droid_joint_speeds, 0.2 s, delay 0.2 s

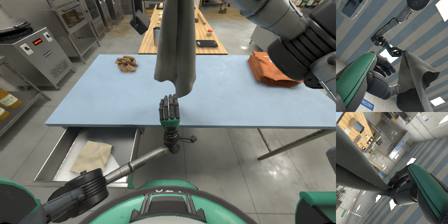R joints 101 11 -68 104 5 -106 -23, 526 -19 1362, 67 -74 2, 74 67 0, 0, tips 16 44 122, 21 58 125, 4 55 124, -13 53 122, -28 55 109. L joints 21 8 -64 74 -139 -93 124, 428 -21 1005, 88 6 48, 48 -1 -88, 30, tips 15 -24 124, 21 -69 125, 4 -70 125, -13 -70 122, -27 -72 109. Torso joints 287. Base. Head 0 48. Camera 112 0 1334, 61 0 -80, 0 -100 0

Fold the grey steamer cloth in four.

[0.00, 0.00, 0.00, -0.01, 0.00, 0.01, 0.00, 1.00, 0.000, 0.000, 0.000, 0.000, 0.000, 0.000, 0.000, 0.000, 0.000, 0.000, 0.000, 0.000, 0.000, 0.000, 0.000, 0.02, -0.01, -0.01, -0.04, -0.02, -0.01, 0.01, 0.68, 0.000, 0.000, 0.000, 0.000, 0.000, 0.000, 0.000, 0.000, 0.000, 0.000, 0.000, 0.000, 0.000, 0.000, 0.000, 0.000, 0.000, 0.000, 0.00, 0.00, 0.00]
